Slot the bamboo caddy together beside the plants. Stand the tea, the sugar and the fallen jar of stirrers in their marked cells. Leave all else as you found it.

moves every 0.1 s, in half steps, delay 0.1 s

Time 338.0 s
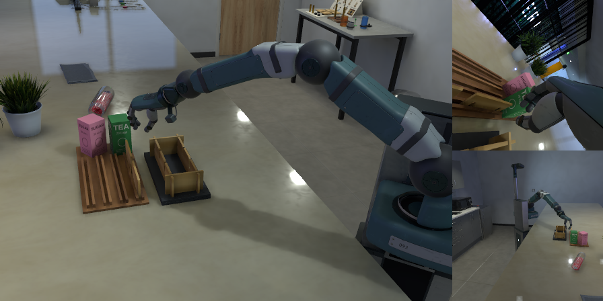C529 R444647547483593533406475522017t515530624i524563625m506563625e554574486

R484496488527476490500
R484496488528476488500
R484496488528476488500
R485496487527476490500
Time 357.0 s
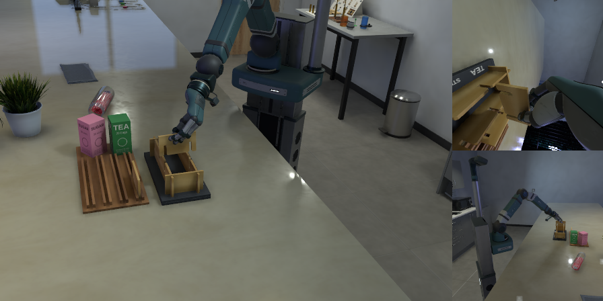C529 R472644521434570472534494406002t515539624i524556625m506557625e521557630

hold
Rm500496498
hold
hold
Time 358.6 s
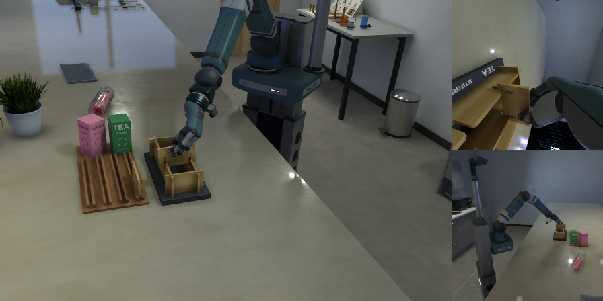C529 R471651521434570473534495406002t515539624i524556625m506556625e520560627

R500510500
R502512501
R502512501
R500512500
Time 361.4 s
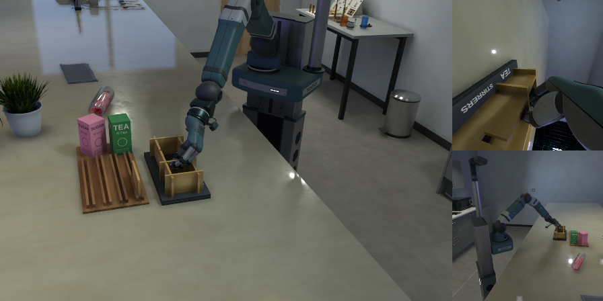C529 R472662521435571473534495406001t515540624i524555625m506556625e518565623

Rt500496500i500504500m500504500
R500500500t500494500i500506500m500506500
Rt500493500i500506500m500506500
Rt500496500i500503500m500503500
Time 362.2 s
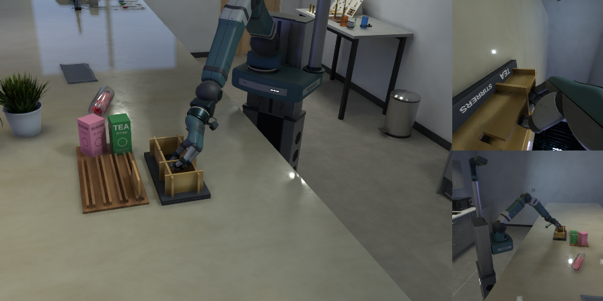C529 R472661521435571473534495406016t515532624i524562625m506563625e518565623

R500458500
R500462500
R500478500
hold
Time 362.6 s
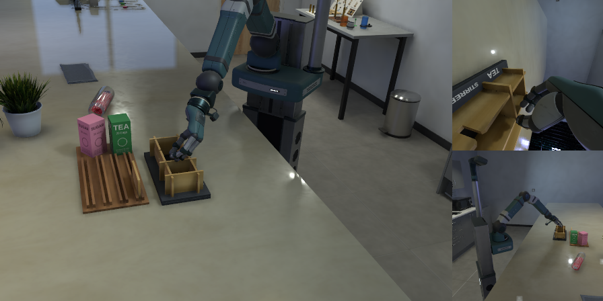C529 R472653521435571473534495406016t515532624i524562625m506562625e520561626

hold
R494498498497506493500t500499500i500501500
R491496496495512486500
R486494492492516480500
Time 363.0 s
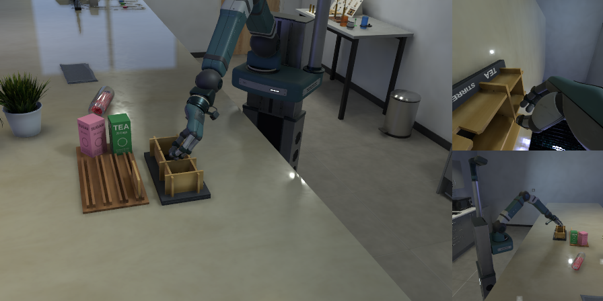C529 R471653521437573474531493405016t515531624i524562625m506562625e520561626

R484492491490520476500
R483492490490522473500
R481490492491522471500
R480490490490522473500
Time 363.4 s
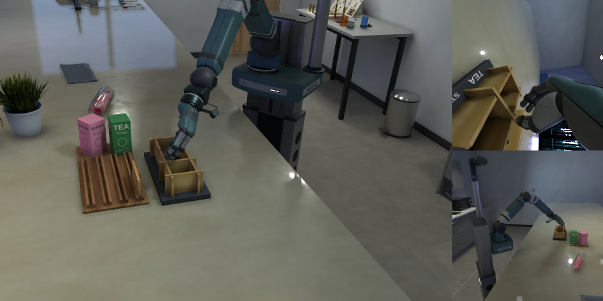C529 R468652519447582477515482403017t515531624i524563625m506562625e518562626

R480492490490522473500
R483494490490522473500
R483492490490524473500
R481492492488524472500
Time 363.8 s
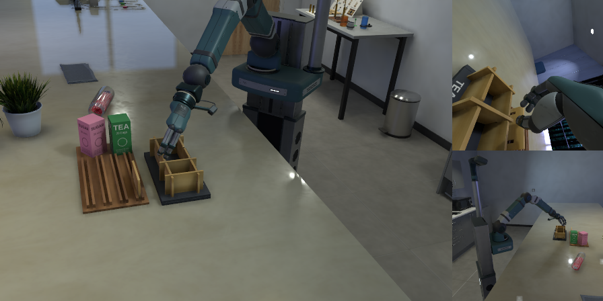C529 R465651517461590479494475403017t515531624i524563625m506562625e516564625

R480492493487524473500
R480494493489522475500
R481492492490522473500
R481492492490524473500
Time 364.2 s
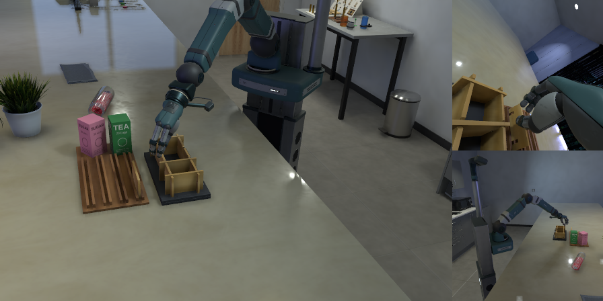C529 R462649515475594477472470409017t515531624i524563625m506562625e514566625

R481492492489524475500
R481494492489524475500
R481494492487524473500
R480494493487524473500
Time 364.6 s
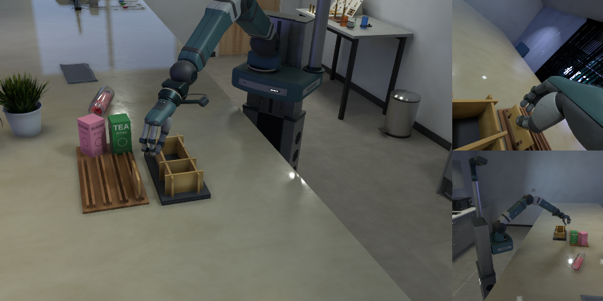C529 R458648513490595472451471418017t515531624i524563625m506562625e512568624

R480494493489524475500
R482494494489522475500
R481494492488524476500
R480496493489524475500
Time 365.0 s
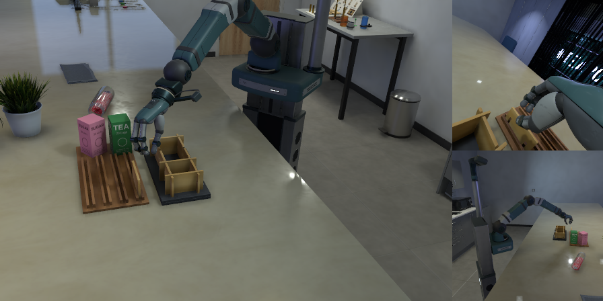C529 R455646511502593464433475430017t515531624i524563625m506562625e510570623

R480494493487524473500
R482494494486524475500
R482496494488524476500
R482498494489524475500
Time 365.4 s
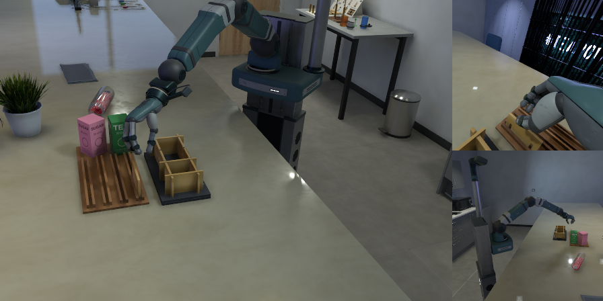C529 R451645509514587453416485448017t515531624i524563625m506562625e507573622

R483502493489524475500
R483518493488524476500
R485534494488522479500
R488546496492516484500
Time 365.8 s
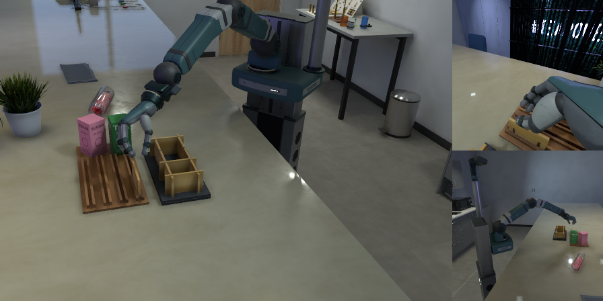C529 R448648507520580443407497463017t515531624i524563625m506562625e505577621

R493548500496508492500
R497530500
R499512502
R500500500500500500500
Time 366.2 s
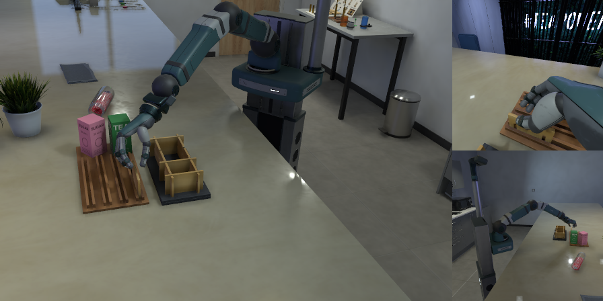C529 R447655506521578441406500467017t515531624i524563625m506562625e504580619

hold
R500502500
R499520502
R499536502
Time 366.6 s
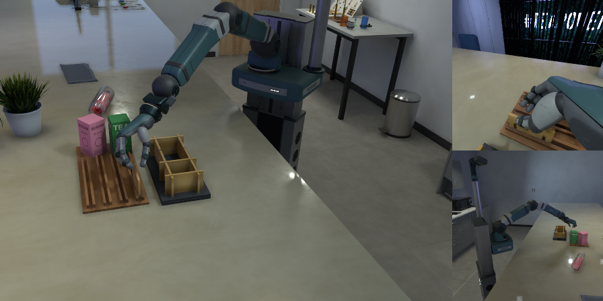C529 R447656507521578441406500467017t515531624i524563625m506562625e504581619

R498544499
R498540499
R499526502
hold
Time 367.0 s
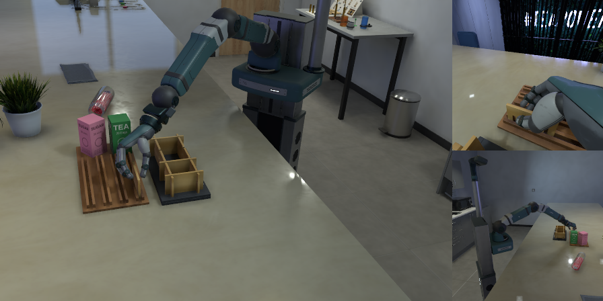C529 R447664507521578441406500467017t515531624i524563625m506562625e503585617

hold
Rt500505500i500496500m500496500
hold
Rm500496500
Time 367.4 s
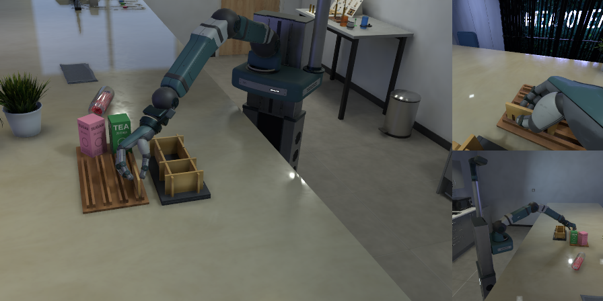C529 R447664507521578441406500467013t515533624i524561625m506561625e503586617

Rt500504500i500496500m500496500
Rt500504500i500496500m500496500
Rt500504500i500496500m500496500
Rt500501500i500496500m500495500
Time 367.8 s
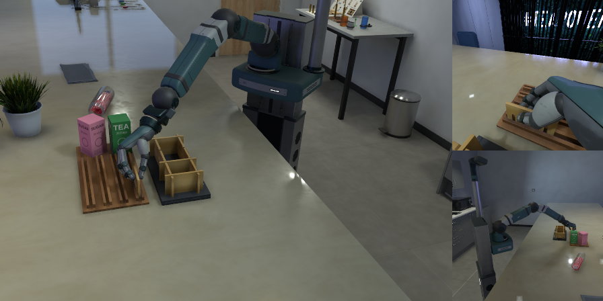C529 R447664507521578441406500467004t515537625i524557625m506556625e503585617

Rt500502499i499500500m500499500
Rt500506498i499499499m500499499
Rt501511497i499498499m500498498
Rt501509497i500497499m500497498
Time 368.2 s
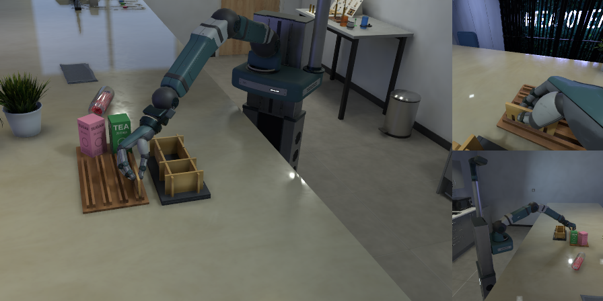C529 R447664507521578441406500467003t515538624i523556625m506556626e503585618

Ri500496499m500496498
Rm500495498
hold
hold
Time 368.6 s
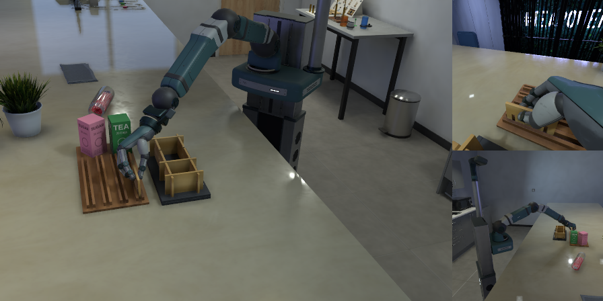C529 R447664507521578441406500467002t515539624i524556625m507555625e503585617

R500474500
R500446503
R499420514
R501412533500502500500
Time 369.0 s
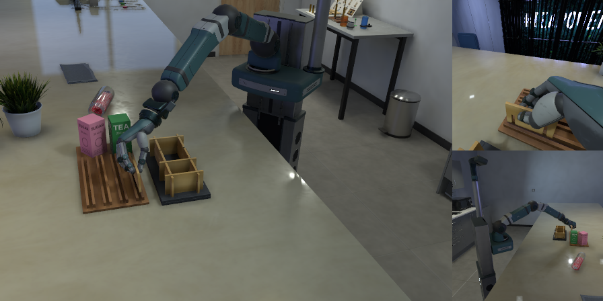C529 R447655508520578441406500467002t515538624i524556625m507555625e504580620

R501424560500504500500
R501448587500506500500
R501472602500508500500
R500488606501510498500
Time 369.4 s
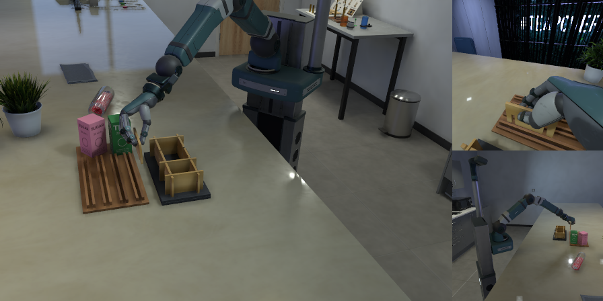C529 R447643521518578440404499470002t515538624i524556625m507555625e507566628

R500498609501510498500
R501500612502510501500
R501502612502510501500
R500502609500512500500
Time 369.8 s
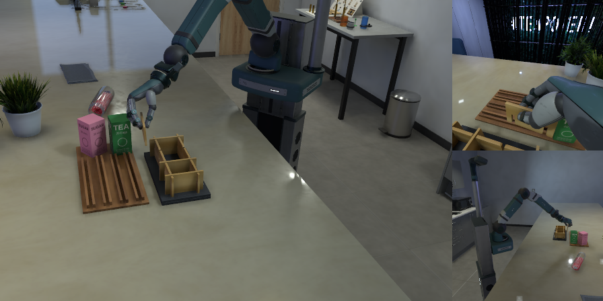C529 R447642544513578439403499477002t515538624i524556625m507555625e510553641

R500502609501512498500
R500500609501512498500
R499500610500514500500
R498500612500514500500
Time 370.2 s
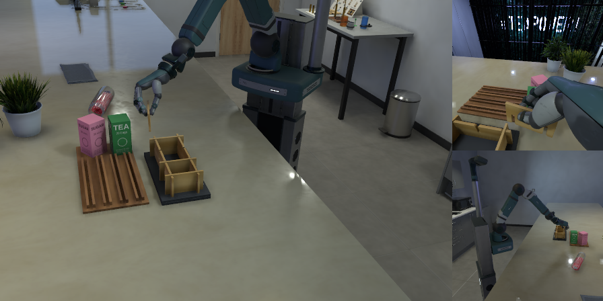C529 R447642567508577437401499486002t515538624i524556625m507555625e514544652

R498500612500516500500
R497502609500516500500
R496502611502518501500
R492500610503518500500
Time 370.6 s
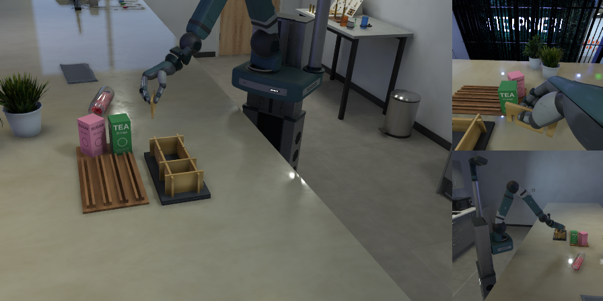C529 R447642590500577436400499498002t515538624i524556625m507555625e519539664

R486500611501520498500
R484500612500522500500
R479502611500524500500
R477502610500524500500
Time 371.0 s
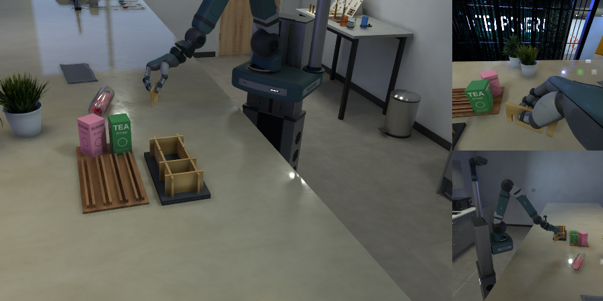C529 R445642613491577437401498513002t515538624i524556625m507555625e524535673

R473500609500526500500
R467500610502526501500
R463500609502528501500
R460500607500528500500
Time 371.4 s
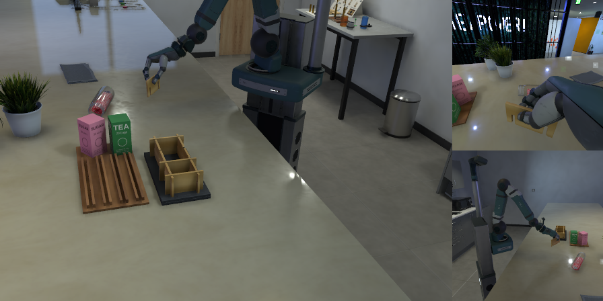C529 R439642634479577440405498531002t515538624i524556625m507555625e528534679

R458500606500528500500
R455500606502528501500
R453500606502528501500
R451500605502526501500
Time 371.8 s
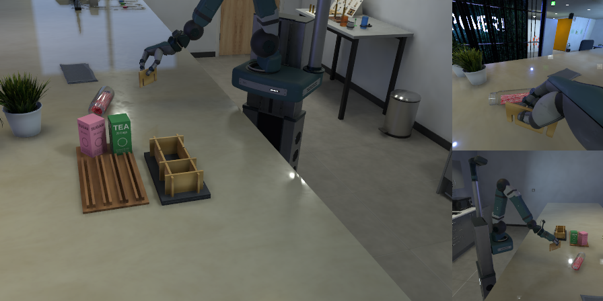C529 R431642655467577445413498549002t515538624i524556625m507555625e527534682

R451500605502526501500
R451502605500526500500
R451500605500524500500
R451500605502524501500
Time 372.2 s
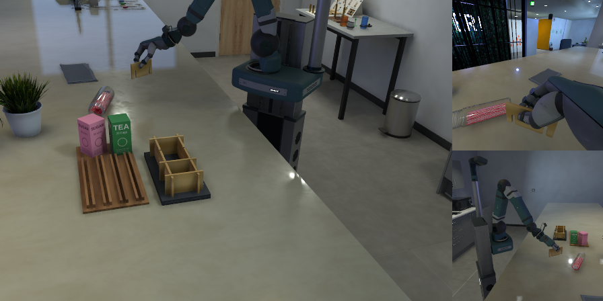C529 R421642676458577452423498564002t515538624i524556625m507555625e522535685

R451500605502522501500
R451500605502522501500
R453500606502520501500
R453500606502520501500
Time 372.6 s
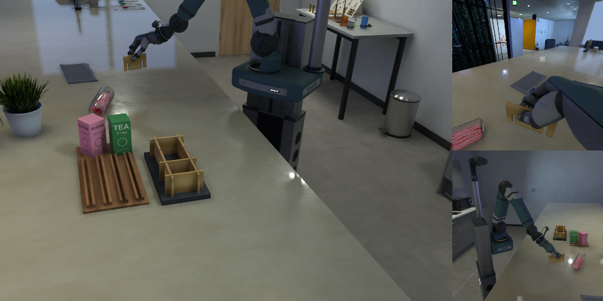C529 R410642697451577459434497575002t516538624i524556625m507555625e515537689

R452500604502518501500
R456500599500518500500
R466500581500514500500
R475500561502510501500
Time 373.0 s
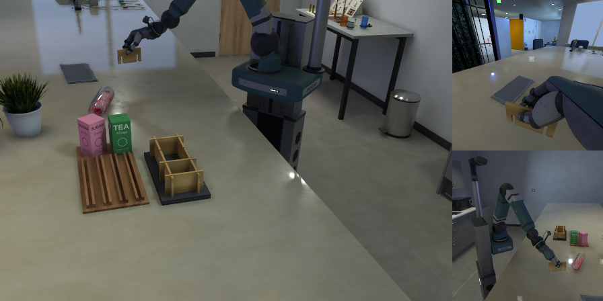C529 R401642717446577465444498582002t515539624i524556625m507555625e508541695

R487500535
hold
hold
hold
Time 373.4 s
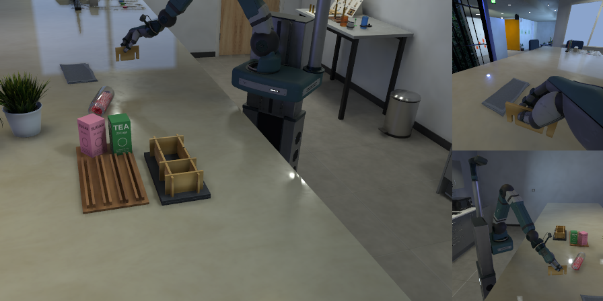C529 R398642723445577467446497584002t516538624i524556625m507555625e505542698

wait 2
B499500503
B497500511
B493500524
B489500538
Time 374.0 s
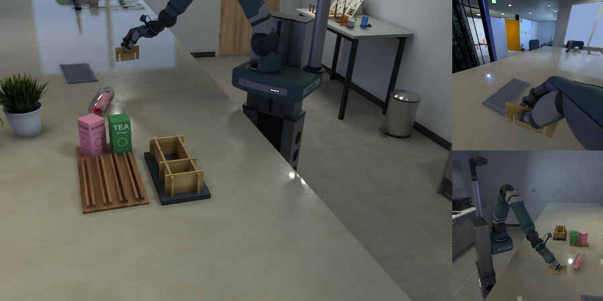C529 R398642721445577467445497584002t516539624i524556625m507555625e505542698

R500498500 B485499551
R501498498 B482499561
Rt501507498m499495497 B479499568
B477499574
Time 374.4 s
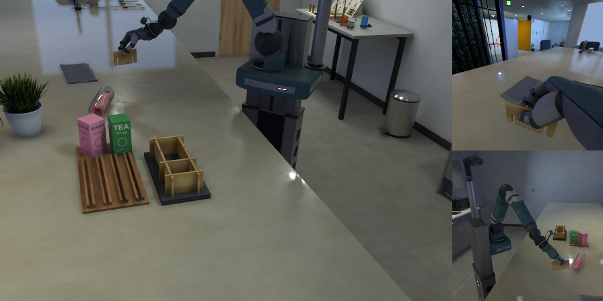C529 R399641705450577460434497575002t516538624i524556625m507555625e508542697

R500500500 B477498579
B476498582
B476498580
B477498576
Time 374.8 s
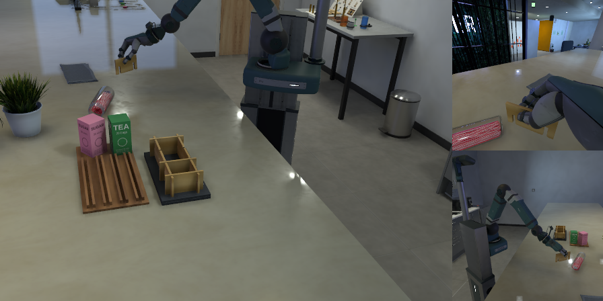C529 R407641677462577448417497556002t516538624i524556625m506555625e515542696

B479498571
B481499563
B483499553
R500500500 B487499543
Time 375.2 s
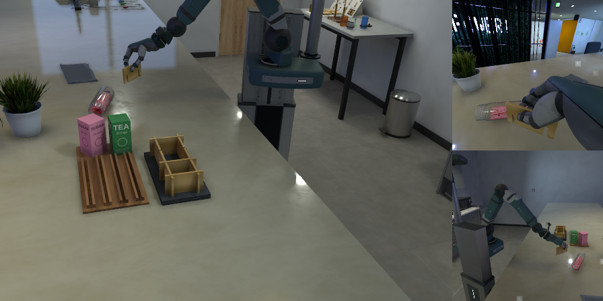C529 R417641659472577442409497541002t516538624i524556625m506555625e519542696

B491499532
R498500499 B495499518
R498500499 B499499507
R499500502m500497499 B505500504
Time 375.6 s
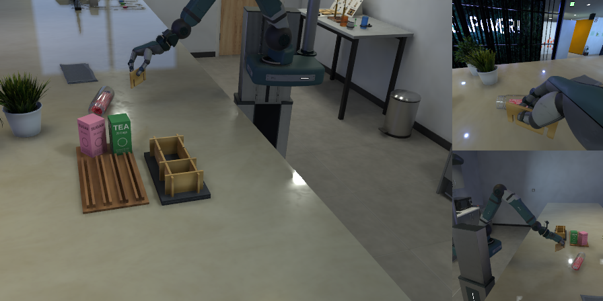C529 R423641649477577440405497531002t516538624i524556625m506555625e521542697

B513500508
B522500515
B530500522
B537501529
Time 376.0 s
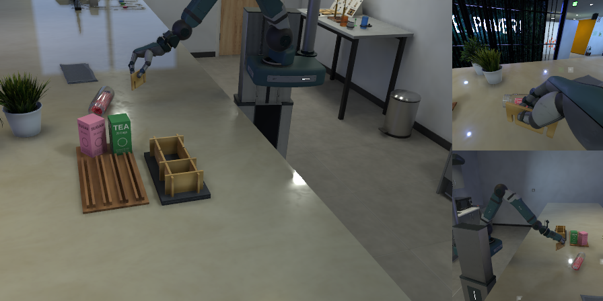C529 R425641642479577439405497530002t516538624i524556625m507555625e523542691

R501500498 B544501534
B551501536
B556502540
B561502545
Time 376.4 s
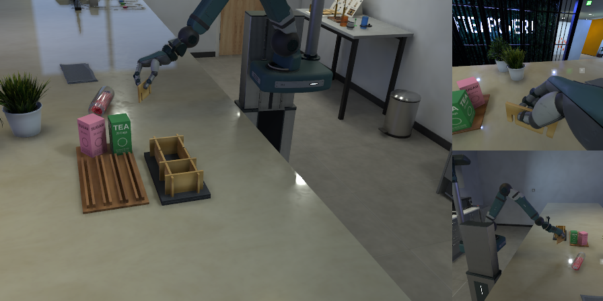C529 R437641613484577438402497521002t516538624i524556625m507555625e529542671

B565503547
B569503549
R502500497 B571503551
B573503552
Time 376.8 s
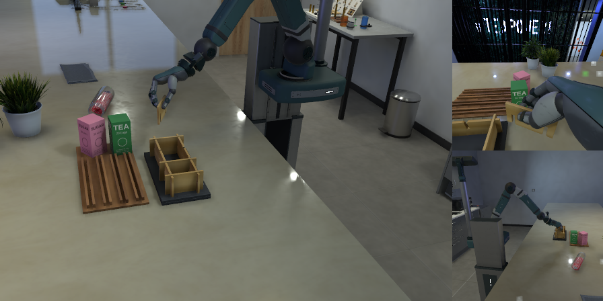C529 R459642570493577436400497507002t516538624i524556625m507555625e542542641

B574504553
B574504553
B572504550
B570503549
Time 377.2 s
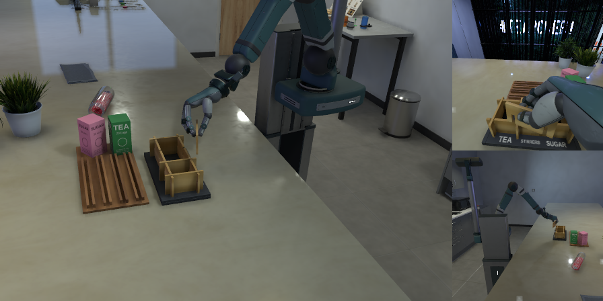C529 R491642526503577436400497491002t516538624i524556625m507555625e562542609

B567503547
B563503544
B559503542
B553502537
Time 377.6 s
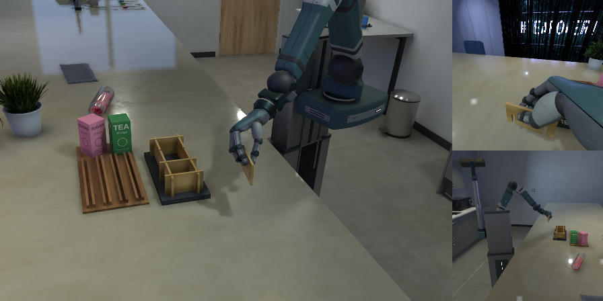C529 R525642491512577437403497478002t516538624i524556625m507555625e585542583

B547502532
B540502527
B533501523
R499500502 B526501516
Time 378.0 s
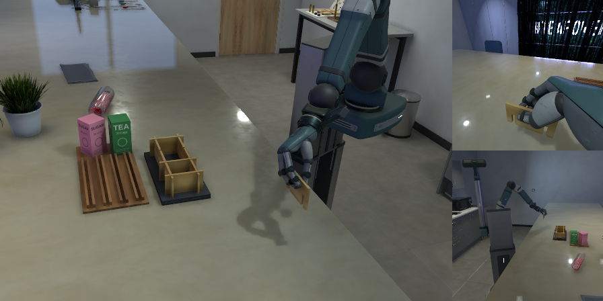C529 R556642467519577439406497467002t516538624i524556625m507555625e606542564

R495500504 B518501511
B509501507
R499498502 B504501501
R499498502498500499500 B505501495
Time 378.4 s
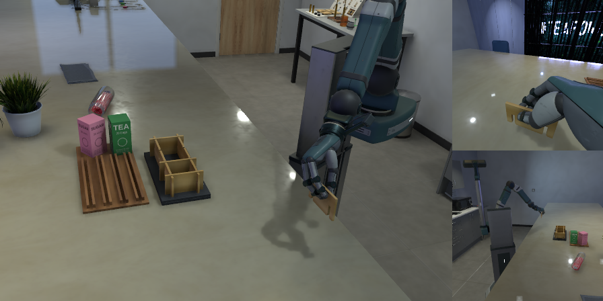C529 R564642461520577439407496465002t516538624i524556625m507555625e610542560

B511500489
B519500481
B525500474
R500500500 B531500466
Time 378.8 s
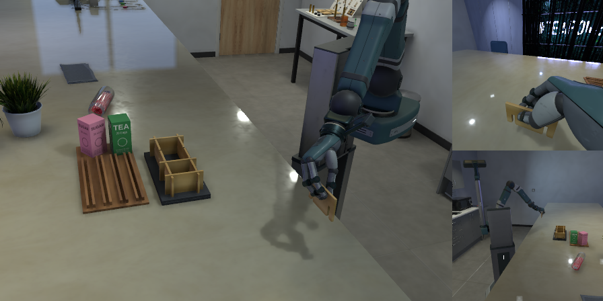C529 R563641460519576438406497467002t516538624i524556625m507555625e612542558

B537499459
B542498453
B547498448
R498500499 B552497444
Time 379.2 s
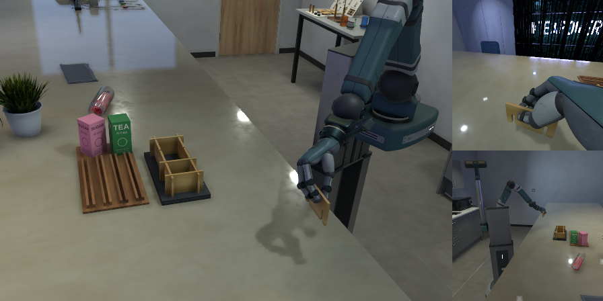C529 R559641456512576437403497477002t516538624i524556625m507555625e618542548

R497500500500500500500 B557497440
B561496436
B565496433
B568495430
